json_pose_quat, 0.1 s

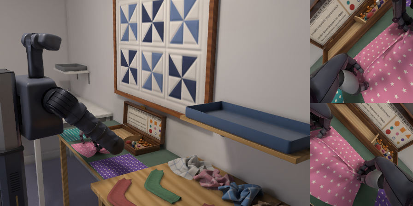R 390 40 32, -2 0 -100, 100 1 -2, 0, tips 18 52 123, 24 66 125, 6 56 126, -10 43 56, -22 42 51. L 429 224 15, 0 0 -100, -94 33 0, 15, tips 15 -25 125, 15 -68 125, 6 -43 74, -10 -40 66, -21 -39 60. Base. Camera -485 -1408 705, 66 71 -23, 74 -68 1
{"right": {"position": [0.390, 0.040, 0.032], "rotation": [0.006, -0.704, -0.710, 0.005], "gripper": 0.000, "thumb": [0.018, 0.052, 0.123], "index": [0.024, 0.066, 0.125], "middle": [0.006, 0.056, 0.126], "ring": [-0.010, 0.043, 0.056], "little": [-0.022, 0.042, 0.051]}, "left": {"position": [0.429, 0.224, 0.015], "rotation": [0.000, 0.577, -0.816, -0.002], "gripper": 0.015, "thumb": [0.015, -0.025, 0.125], "index": [0.015, -0.068, 0.125], "middle": [0.006, -0.043, 0.074], "ring": [-0.010, -0.040, 0.066], "little": [-0.021, -0.039, 0.060]}, "base": [0.000, 0.000, 0.000]}

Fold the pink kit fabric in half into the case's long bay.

{"right": {"thumb": [0.017, 0.068, 0.116], "index": [0.023, 0.060, 0.123], "middle": [0.005, 0.046, 0.121], "little": [-0.021, 0.042, 0.051]}, "left": {"position": [0.428, 0.224, 0.014], "gripper": 0.006, "thumb": [0.015, -0.032, 0.125], "index": [0.015, -0.063, 0.125], "middle": [0.006, -0.043, 0.075], "ring": [-0.010, -0.040, 0.067], "little": [-0.020, -0.039, 0.060]}}
